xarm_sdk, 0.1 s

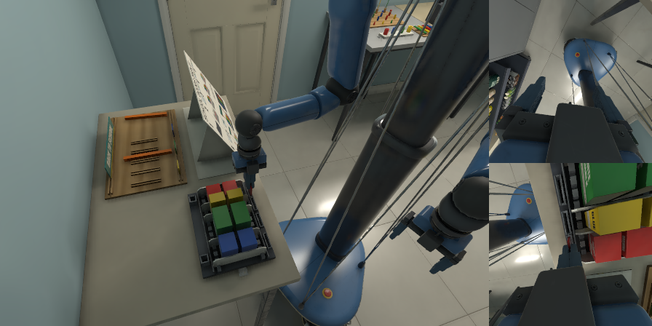R 302 -216 65, 7 16 -98, 93 -36 0, 3. L 150 223 153, 0 0 -100, 0 -100 0, 94. Base. Camera 647 171 762, -42 -51 -76, -79 61 3
right.set_servo_cartesian([302.4, -215.9, 65.1, 179.9, -10.1, 68.6])
right.set_gripper_position(26)
left.set_servo_cartesian([149.8, 223.4, 153.1, -180.0, 0.0, -0.2])
left.set_gripper_position(850)
base.move(0.0, 0.0, 0.0)

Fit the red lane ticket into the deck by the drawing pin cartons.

right.set_servo_cartesian([302.6, -216.3, 65.1, 179.9, -10.2, 68.6])
right.set_gripper_position(1)
left.set_servo_cartesian([150.3, 223.0, 153.1, -180.0, 0.0, -0.2])
base.move(0.2, -0.2, 0.0)
